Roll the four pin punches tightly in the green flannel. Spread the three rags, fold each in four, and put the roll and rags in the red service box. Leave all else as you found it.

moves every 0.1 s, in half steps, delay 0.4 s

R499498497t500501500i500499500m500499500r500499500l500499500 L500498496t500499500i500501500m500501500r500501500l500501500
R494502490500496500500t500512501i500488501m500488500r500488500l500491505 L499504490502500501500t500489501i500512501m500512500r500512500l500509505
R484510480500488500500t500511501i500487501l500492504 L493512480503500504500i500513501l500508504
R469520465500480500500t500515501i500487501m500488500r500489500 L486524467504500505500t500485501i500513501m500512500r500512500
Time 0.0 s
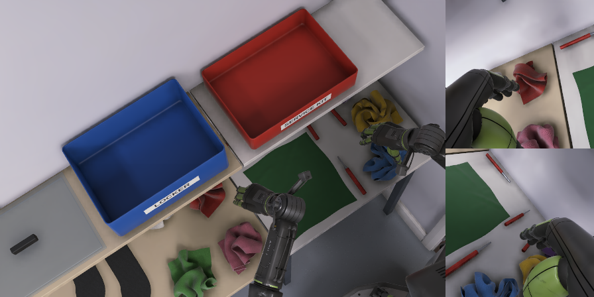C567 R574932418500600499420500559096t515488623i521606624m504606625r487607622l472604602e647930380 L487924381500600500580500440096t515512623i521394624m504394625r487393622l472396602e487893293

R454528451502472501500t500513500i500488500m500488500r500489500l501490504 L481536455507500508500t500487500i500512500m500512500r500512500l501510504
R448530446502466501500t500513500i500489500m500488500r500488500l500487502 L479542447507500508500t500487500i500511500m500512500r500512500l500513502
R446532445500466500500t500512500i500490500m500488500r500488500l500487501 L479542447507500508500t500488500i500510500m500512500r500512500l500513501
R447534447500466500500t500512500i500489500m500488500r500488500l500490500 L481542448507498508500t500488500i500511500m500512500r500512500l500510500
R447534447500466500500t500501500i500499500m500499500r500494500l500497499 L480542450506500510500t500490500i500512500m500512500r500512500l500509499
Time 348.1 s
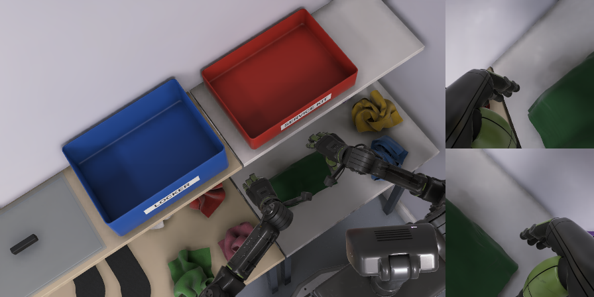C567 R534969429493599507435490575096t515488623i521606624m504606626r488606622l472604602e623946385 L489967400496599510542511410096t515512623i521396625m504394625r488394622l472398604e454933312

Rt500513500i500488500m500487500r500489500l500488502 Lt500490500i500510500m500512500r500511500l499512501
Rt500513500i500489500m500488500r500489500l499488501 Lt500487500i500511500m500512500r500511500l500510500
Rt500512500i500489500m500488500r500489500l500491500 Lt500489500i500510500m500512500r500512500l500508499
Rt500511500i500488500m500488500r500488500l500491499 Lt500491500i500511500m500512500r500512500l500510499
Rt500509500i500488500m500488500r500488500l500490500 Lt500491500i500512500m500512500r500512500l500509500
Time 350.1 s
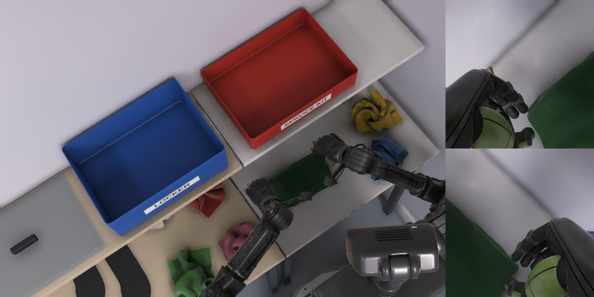C567 R534969429493600507435490575022t515528624i521565625m504566625r488567622l472568609e623946385 L489967400496599510542511410020t515470624i521435625m504434625r488434622l472431609e455933312

R498500499 L500500500
L500500500500498500500
R500500500503500499500 L500502500
L501502498
R499500497 L503500499
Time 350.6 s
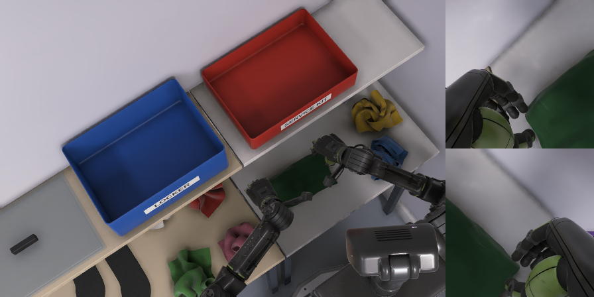C567 R534969429493599507435490575023t515528624i521566625m504566625r488567622l472568609e623946384 L489968400496599510542511410022t515472624i521435625m504434626r488434622l472431609e455934312

L503500499
hold
hold
hold
R498500499 L499500497
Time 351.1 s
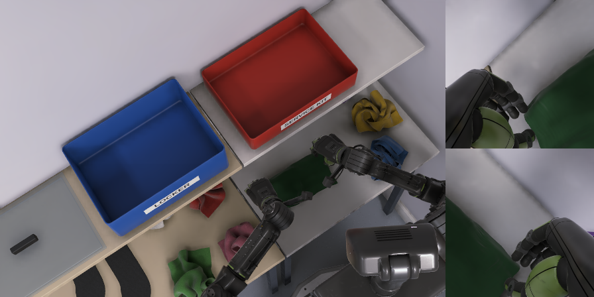C567 R534970429493599508435490575023t515528624i521566625m504566625r488567622l472568609e622947384 L490969400496599510542511410023t515472624i521435625m504434626r488434622l472431609e456934312

R499504497 L501504498
R499508497 L501508498
R499510497 L501510498
R499512497 L501510498
R500512496 L501510498500502500500
R500510496 L501510498
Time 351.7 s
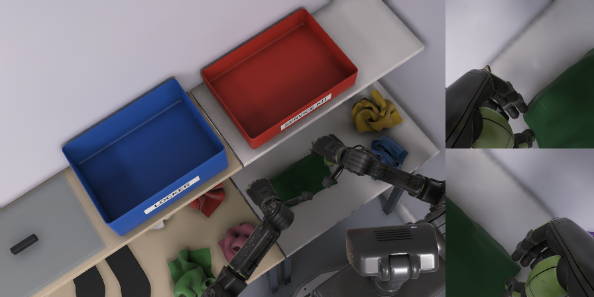C567 R533971429493599508435489575023t515528624i521566625m504566625r488567622l472568609e622947384 L490970401496599510542511410023t515472624i521435625m504434626r488434622l472431609e456934312

R499510497 L501512498
R499512497499500502500 L501512498
R499510497 L501510498
R499508497 L501506498
R499506497 L501504498
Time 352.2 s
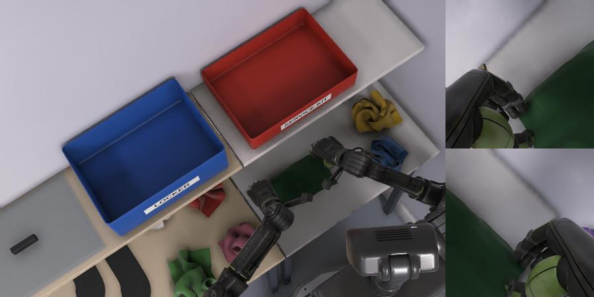C567 R533974429493599508435490575023t515528624i521566625m504566625r488567622l472568609e623947382 L490973401496599509542510410023t515472624i521435625m504434626r488434622l472431609e457935311

L501502498
R501498498
hold
hold
hold
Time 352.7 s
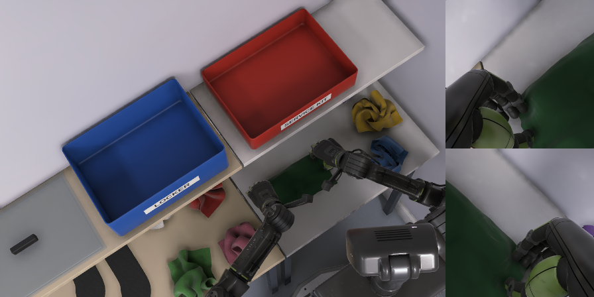C567 R533977428493599508435489575023t515528624i521566625m504566625r488567622l472568609e623948381 L490976401496599509542510410023t515472624i521435625m504434626r488434622l472431609e457936311

R501500498 L499500497
R498502499 L499502497
R498504499 L500504500
R499504497 L500504500
R501506498t500500501 L501504498
L499504497
Rt500499501
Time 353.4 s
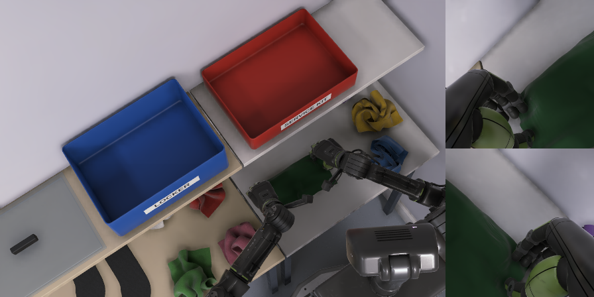C567 R533978428493599508435489575023t515528624i521566625m504566625r488567622l472568609e623948381 L490977401496599509542510410023t515472624i521435625m504434626r488434622l472431609e457937311

Li500499501
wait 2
Lt500501501i501499500
R500506500t500505500i500496500m500495500r500494500l500495500 L500504500t500497501i500506500m500506500r500506500l500505500
R499504502 L499504502
R498504503i500496500m500495500r500494500l500494500 L496504503t500495500i500506500m500506500r500506500l500505500
R496504503t500504500i500496500m500495500r500494499l500494500 L496504503t500494500i500507500m500506500r500506500l500505500
R496504503t500504500i500496500m500495500r500494500l500494500 L496504503t500494500i500507500m500506500r500506500l500505500
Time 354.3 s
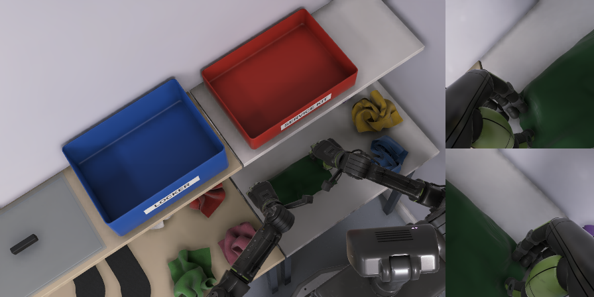C567 R533978428493599508435489575022t515529624i521566625m504566625r488567622l472568609e623948381 L490977401496599510542511410022t515472624i521435626m504434626r488434622l472431609e458937311

R498502503t500504500i500495500m500495500r500494500l500494500 L496504503t500495500i500508500m500506500r500506500l500505500
R498502503t501505500i500495500m500494500r500495500l501494500 L499504502t500494500i500509499m500506500r500506500l500506500
R498504503t500505500i500495500m500494500r500494500l501494500 L499504502t500494500i500509498m500506500r500506500l500506500
R498504503t500506500i500494500m500494500r500494500l500494500 L497504501t500492499m500506499r500506499l500506500
R498504503t500502499i500494499m500493499r500494500l500495500 L496504503t500489497i499507498m500503498r500505499l501506500
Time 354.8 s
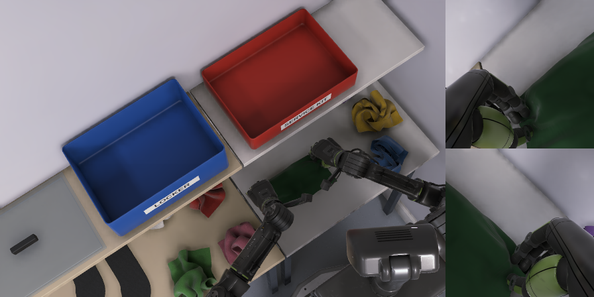C567 R532978429493599508435489575010t514535624i521560625m504559626r488557622l472559610e622948382 L490977402496599510542511410007t515465625i521443626m504444626r488443622l472439609e458937311

R498504503i500493499m500493499 Lt502477491i498512495m501505496
Ri500493499 Lt504467485i497518492m501507496
Ri500494499 Lt505464483i498521491m501508496
Rt501511497m500496498
Rt502523492i499491496m501493496
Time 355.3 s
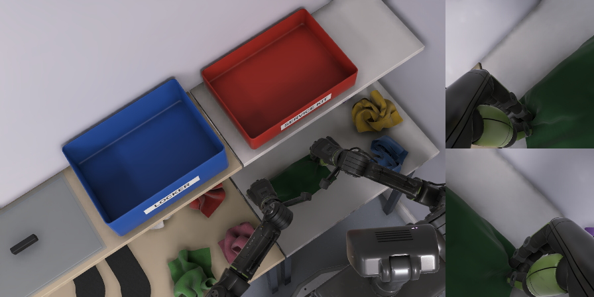C567 R531978430492599508435489575002t515536626i521554626m504552627r487549622l472550610e621948382 L489977403496599510542511410000t515463626i522449626m504451626r488452621l472448610e458936312

Rt504533486i498486493m501490494
Rt504534484i498484492
hold
hold
hold
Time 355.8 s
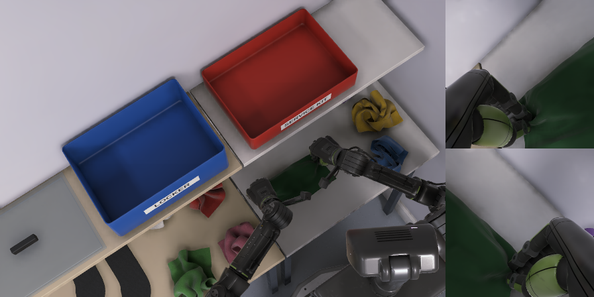C567 R531978431492599508435489575000t515536625i522550626m504549626r488547622l472549610e620948382 L489977403496599510542511410000t514459625i521448626m504452624r488453621l473451609e458936312

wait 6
R503500499499500497500 L498498499496500500500
R500496500497500496500 L497494501
R499494502496500495500 L498492503497500498500
R499490502496500495500 L499490502495500497500
R497488501497500496500 L500488500
